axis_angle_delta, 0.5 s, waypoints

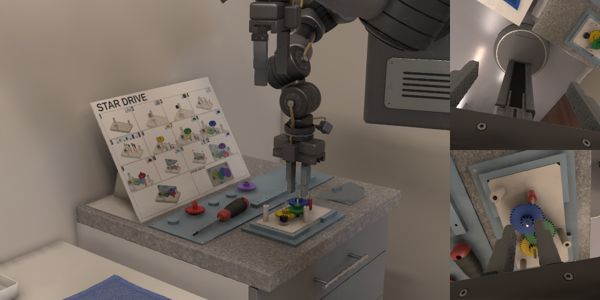R 348 -275 71, 0 0 -100, -96 29 0, 24. L 315 38 394, 0 0 -100, 0 -100 0, 110. Camera -27 1119 593, 35 -89 -29, -93 -37 0

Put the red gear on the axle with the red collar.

right position: 11.1 3.1 0.5
left position: 0.0 0.1 0.0
